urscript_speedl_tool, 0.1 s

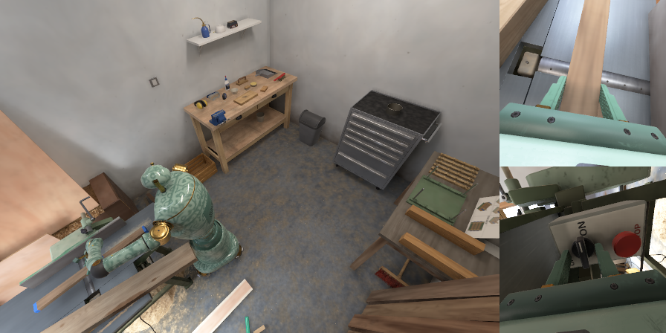R -946 1605 796, -73 0 -69, 0 100 0, 42. L -1171 1343 356, -49 73 -47, -69 0 72, 55. Base. Camera 2236, -6 75 66, 100 8 0

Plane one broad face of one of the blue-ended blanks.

speedl(in_tool([0.000, 0.000, 0.000, 0.00, 0.00, 0.00]), a=5) # right
rq_move(158) # right
speedl(in_tool([-0.156, 0.086, -0.144, 0.00, 0.00, 0.00]), a=5) # left
rq_move(152) # left
set_base([0.000, 0.000, 0.00])
